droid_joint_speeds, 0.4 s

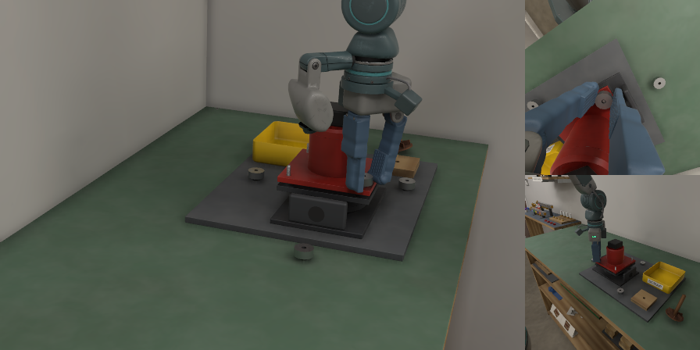R joints -17 36 112 1 33 46, 515 154 86, 0 1 -100, 48 88 0, 24. Torso joints 256. Camera 40 1086 488, 53 -77 -36, -82 -58 4

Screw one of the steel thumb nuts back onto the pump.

[0.02, 0.03, -0.05, 0.00, 0.02, 1.47, 0.62, 0.000]
